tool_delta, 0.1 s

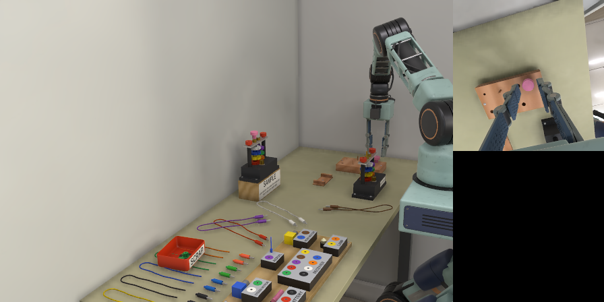R 517 620 1847, 0 100 0, 86 0 -51, 37. Base. Camera 1358, -1 31 95, 100 5 0

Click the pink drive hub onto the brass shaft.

R501500512500500500500
